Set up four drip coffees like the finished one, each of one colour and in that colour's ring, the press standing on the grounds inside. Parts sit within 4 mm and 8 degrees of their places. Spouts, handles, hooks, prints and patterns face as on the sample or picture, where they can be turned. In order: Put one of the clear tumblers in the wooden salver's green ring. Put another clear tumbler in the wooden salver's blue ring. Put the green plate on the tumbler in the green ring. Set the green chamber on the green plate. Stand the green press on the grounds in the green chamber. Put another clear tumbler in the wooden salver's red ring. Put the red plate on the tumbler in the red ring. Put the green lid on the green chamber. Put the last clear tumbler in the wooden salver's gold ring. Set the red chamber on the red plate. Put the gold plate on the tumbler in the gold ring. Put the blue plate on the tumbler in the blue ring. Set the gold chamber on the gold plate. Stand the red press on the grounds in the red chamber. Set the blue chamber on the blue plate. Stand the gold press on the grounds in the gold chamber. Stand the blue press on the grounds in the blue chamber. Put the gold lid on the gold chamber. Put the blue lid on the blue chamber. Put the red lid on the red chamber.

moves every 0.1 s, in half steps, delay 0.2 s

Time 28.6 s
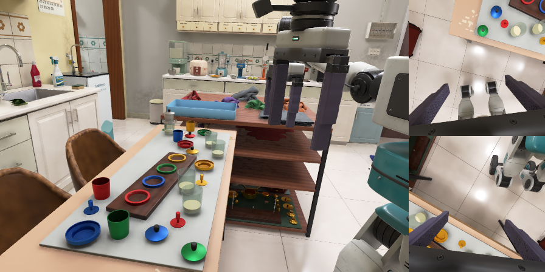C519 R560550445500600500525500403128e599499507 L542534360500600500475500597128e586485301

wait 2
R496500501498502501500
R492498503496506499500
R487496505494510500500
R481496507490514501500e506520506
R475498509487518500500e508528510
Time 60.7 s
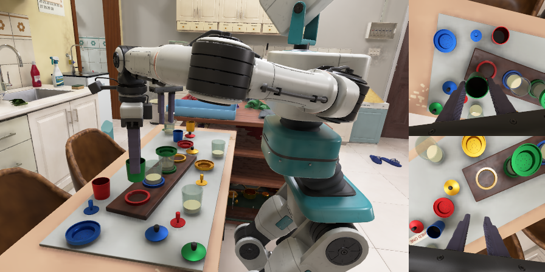C519 R463571507498600501425500434031e523507556 L460573405500600500480500598048e504505346

R486486605503500501500 L517490579
R484486605503500501500 L517490579
R484486605503500503500 L518490581
R486486605 L518490581
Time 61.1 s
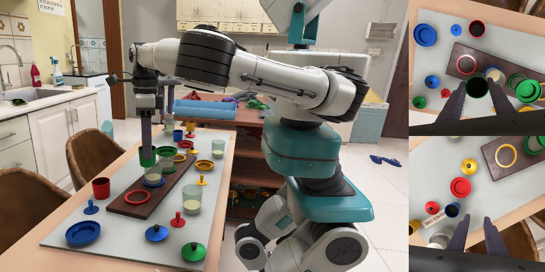C519 R460568530497600502425500433031e529508563 L464571423500600500480500598048e499502358

R486486605504500501500 L518492581
R483486603504500501500 L517494579
R483492603 L517500572
R486500605503500503500 L515502567
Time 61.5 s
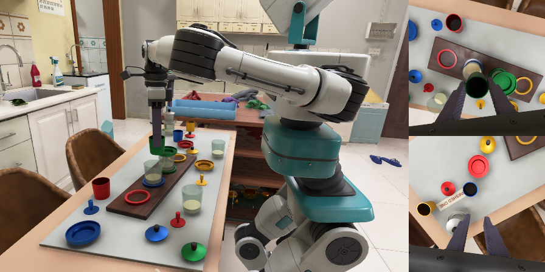C519 R457565553497600504425500433031e532508565 L468569440500600500480500598048e496501373

R487514596 L512508553
R489528582 L509512539
R489546565 L504514524
R492562549503500501500 L502512512
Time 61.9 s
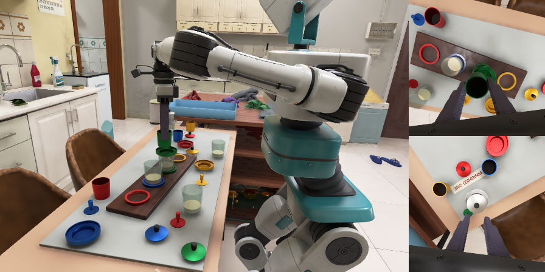C519 R454566575495600504425499433031e530510564 L471570454500600500480500598048e495502383

R494576532
R495584517503500501500
R498582507503500501500
R499570503e504522505
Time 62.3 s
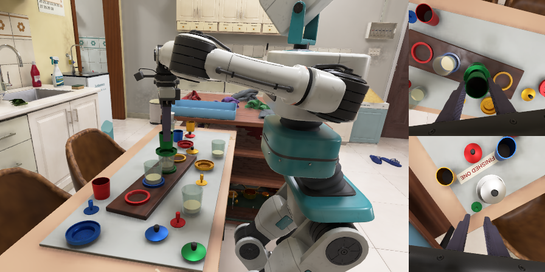C519 R452580584495600505425500433031e528516563 L471572456500600500480500598048e495503385

R500548500
R499528498501500502500
R500514500
R501504502
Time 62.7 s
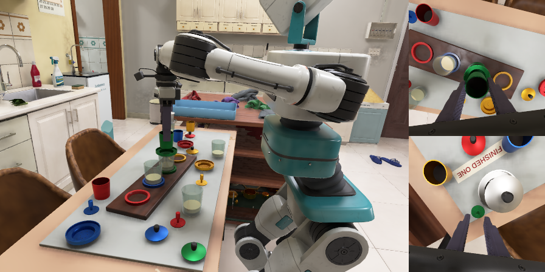C519 R452594585495600506425500433031e529520563 L471572456500600500480500598048e495503384

hold
hold
R497510499 L500510500
R496520499 L501520502
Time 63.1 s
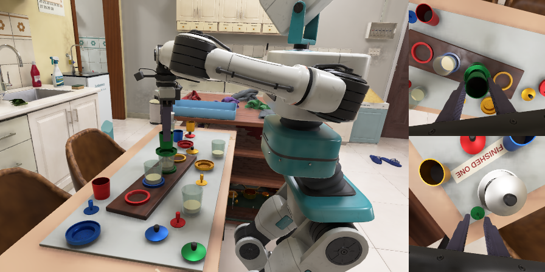C519 R452595585494600506425500433031e529520563 L471572456500600500480500598048e495503384

R496524499 L501526502
R500520500500500500477 L500526500
R500512500 L500522500
R500506500 L500516500500500500512
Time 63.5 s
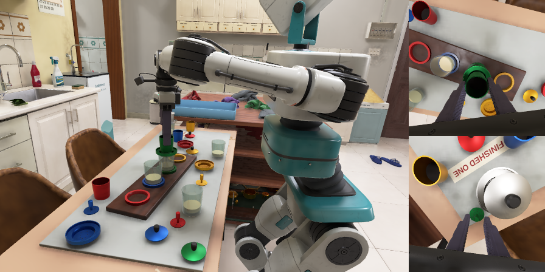C519 R451599585494600506425500433031e528522562 L471577456500600500480500598048e494506385

L500508500
hold
hold
R501500502500500500497
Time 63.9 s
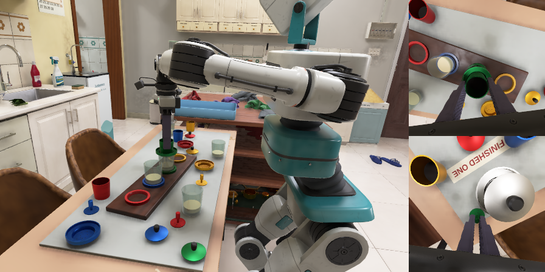C519 R451600585494600506425500433010e528523562 L471579456500600500480500598048e494507385

hold
hold
hold
R500492500 L500496500
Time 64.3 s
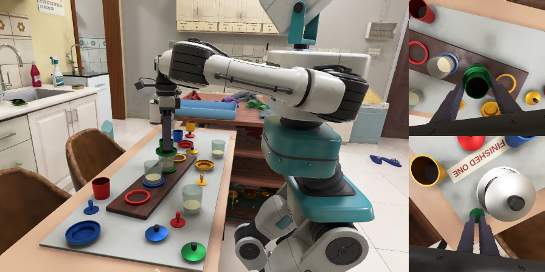C519 R451600585494600506425500433010e528523562 L471579456500600500480500598060e494507385

R500478500 L500488500
R499456498500502500500 L500478500
R499436498 L500472500e504478505
R499416498500504500500 L499468498
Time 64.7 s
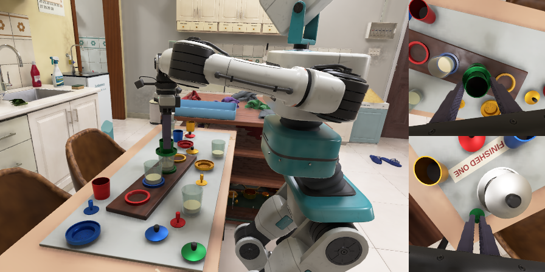C519 R452595585494600506425500434010e528521563 L471577456500600500480500598060e494506385

R499404498500506500500 L502466495
R502402493499506498500 L506468487
R503406484499504498500 L510476480
R504418469502504499500 L514484468
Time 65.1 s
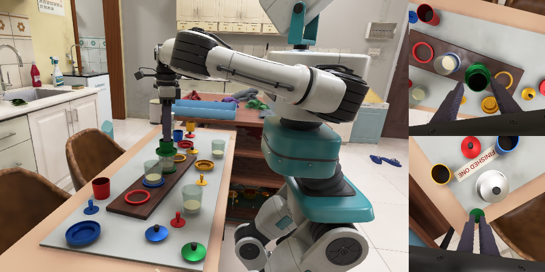C519 R452575584494600506423500437010e528513562 L472570455500600500480500598060e495501383

R507432453502506499500 L520490455499500498513
R511448435500506500500 L526498442
R511462418497506499500e512478504 L530508434
R514476406497506499500 L531514432
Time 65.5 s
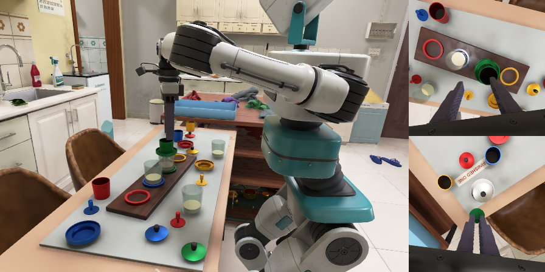C519 R453560574494600508420500440010e531507563 L476567445500600500480500598060e497499373

R515488397499506498500 L531518430
R516498395500508500500 L532520429
R516502393498508501500 L533522431
R516504393497508499500 L531524432
